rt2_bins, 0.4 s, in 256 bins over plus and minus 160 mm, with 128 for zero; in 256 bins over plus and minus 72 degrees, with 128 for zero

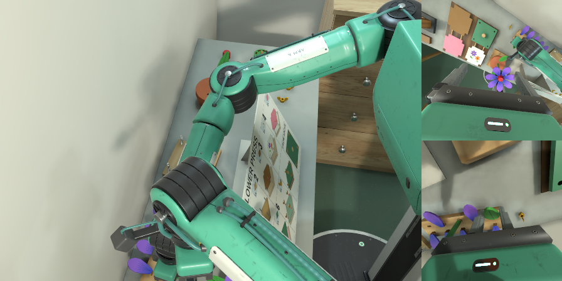R 640 79 69, 1 -1 -100, 44 90 -1, 34. L 600 244 463, 0 0 -100, 0 -100 0, 110. Base. Camera 614 553 1143, -8 -63 -77, -99 13 0

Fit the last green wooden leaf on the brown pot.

0 128 129 134 128 128 128 198 128 128 128 128 128 128 0 128 128 128
